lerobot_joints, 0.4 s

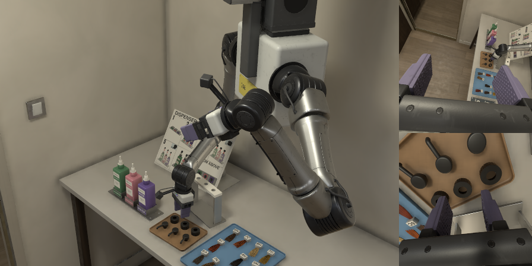R joints -7 24 -37 86 15 -64 -154, 268 -217 88, 4 0 -100, 16 -99 0, 46. L joints 21 58 23 125 -70 88 -14, 389 354 779, 43 -75 -51, -86 -51 3, 94. Torso joints 762. Base. Camera 744 1351 1313, -29 -84 -46, -95 33 1
{"right_j1.pos": -7.3, "right_j2.pos": 24.2, "right_j3.pos": -36.6, "right_j4.pos": 85.9, "right_j5.pos": 14.5, "right_j6.pos": -63.8, "right_j7.pos": -154.4, "right_grip.pos": 49, "left_j1.pos": 21.1, "left_j2.pos": 58.0, "left_j3.pos": 23.1, "left_j4.pos": 124.6, "left_j5.pos": -70.0, "left_j6.pos": 88.0, "left_j7.pos": -14.1, "left_grip.pos": 100, "t1.pos": 762.5, "forward.pos": 0.0, "left.pos": 0.0, "turn_left.pos": 0.0}

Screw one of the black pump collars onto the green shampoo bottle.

{"right_j1.pos": -2.8, "right_j2.pos": 24.9, "right_j3.pos": -44.7, "right_j4.pos": 78.8, "right_j5.pos": 17.6, "right_j6.pos": -60.0, "right_j7.pos": -155.3, "right_grip.pos": 49, "left_j1.pos": 21.0, "left_j2.pos": 58.0, "left_j3.pos": 23.1, "left_j4.pos": 124.6, "left_j5.pos": -70.0, "left_j6.pos": 88.0, "left_j7.pos": -14.2, "left_grip.pos": 100, "t1.pos": 762.9, "forward.pos": -0.1, "left.pos": 0.1, "turn_left.pos": 0.0}
